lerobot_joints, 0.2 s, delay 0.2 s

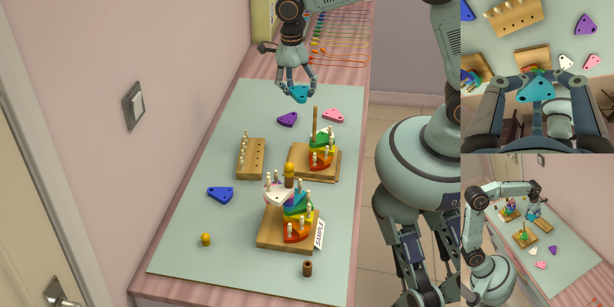R joints 125 23 94 9 70 127, -286 -409 256, 0 1 -100, -24 97 1, 43, tips 0 -14 145, 17 11 145, -46 27 147. Torso joints 205. Base. Camera 797 -948 978, -75 23 -62, 35 94 -7
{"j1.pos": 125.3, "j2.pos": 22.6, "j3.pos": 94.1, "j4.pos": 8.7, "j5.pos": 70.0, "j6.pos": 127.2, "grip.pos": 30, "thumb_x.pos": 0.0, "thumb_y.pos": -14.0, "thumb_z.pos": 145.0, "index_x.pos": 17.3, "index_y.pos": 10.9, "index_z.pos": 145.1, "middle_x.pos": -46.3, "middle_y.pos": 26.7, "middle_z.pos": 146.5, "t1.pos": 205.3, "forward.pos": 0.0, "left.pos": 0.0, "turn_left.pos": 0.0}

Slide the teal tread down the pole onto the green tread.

{"j1.pos": 128.2, "j2.pos": 14.9, "j3.pos": 105.5, "j4.pos": 9.3, "j5.pos": 67.3, "j6.pos": 148.8, "grip.pos": 20, "thumb_x.pos": 0.0, "thumb_y.pos": 6.7, "thumb_z.pos": 133.2, "index_x.pos": -10.5, "index_y.pos": -4.1, "index_z.pos": 126.3, "middle_x.pos": -9.4, "middle_y.pos": 5.6, "middle_z.pos": 135.6, "t1.pos": 205.3, "forward.pos": 0.0, "left.pos": 0.0, "turn_left.pos": 0.0}
